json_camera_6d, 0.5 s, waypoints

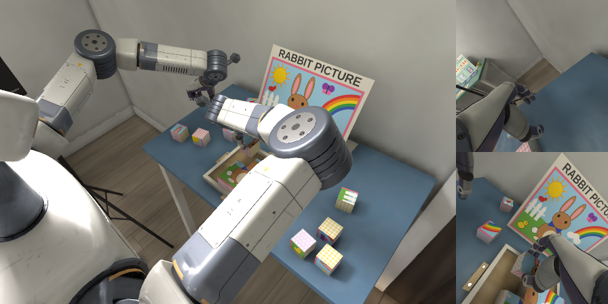R 67 -35 893, 10 67 73, 68 -58 44, 40, tips 15 19 124, 24 74 125, 6 74 125, -10 43 55, -22 42 51. L -81 -178 1046, 10 68 73, 71 47 -53, 53, tips 15 -13 124, 24 -81 125, 6 -81 125, -10 -40 66, -21 -39 59. Base. Camera 1588, -10 -67 -73
{"right": {"position": [0.067, -0.035, 0.893], "rotation": [-0.724, -0.456, 0.517, 0.683, -0.583, 0.441], "gripper": 0.040, "thumb": [0.015, 0.019, 0.124], "index": [0.024, 0.074, 0.125], "middle": [0.006, 0.074, 0.125], "ring": [-0.010, 0.043, 0.055], "little": [-0.022, 0.042, 0.051]}, "left": {"position": [-0.081, -0.178, 1.046], "rotation": [0.701, -0.566, 0.433, 0.707, 0.470, -0.528], "gripper": 0.053, "thumb": [0.015, -0.013, 0.124], "index": [0.024, -0.081, 0.125], "middle": [0.006, -0.081, 0.125], "ring": [-0.010, -0.040, 0.066], "little": [-0.021, -0.039, 0.059]}, "base": [0.000, 0.000, 0.000]}

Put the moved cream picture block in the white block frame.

{"right": {"position": [0.069, -0.016, 0.914], "rotation": [-0.721, -0.459, 0.518, 0.685, -0.583, 0.437], "gripper": 0.025, "thumb": [0.016, 0.039, 0.120], "index": [0.023, 0.063, 0.123], "middle": [0.006, 0.065, 0.123], "ring": [-0.010, 0.044, 0.055], "little": [-0.022, 0.042, 0.051]}, "left": {"position": [-0.080, -0.174, 1.050], "rotation": [0.693, -0.573, 0.439, 0.715, 0.465, -0.522], "gripper": 0.054, "thumb": [0.015, -0.013, 0.124], "index": [0.024, -0.082, 0.125], "middle": [0.006, -0.082, 0.125], "ring": [-0.010, -0.040, 0.066], "little": [-0.022, -0.039, 0.059]}, "base": [0.000, 0.000, 0.000]}
